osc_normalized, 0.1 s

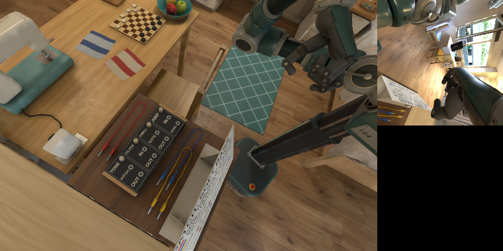R 306 -274 508, 58 6 -82, -12 99 -1, 26, tips 17 18 107, 16 75 107, 6 44 75, -10 40 66, -21 39 60. Base. Camera 668 -299 796, -35 -19 -92, -72 68 13

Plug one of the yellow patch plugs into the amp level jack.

[0.000, 0.000, 0.000, 0.000, 0.000, 0.000, 0.46, 0.000, 0.000, 0.000, 0.000, 0.000, 0.000, 0.000, 0.000, 0.000, 0.000, 0.000, 0.000, 0.000, 0.000, 0.000, 0.000, -0.084, 0.016]
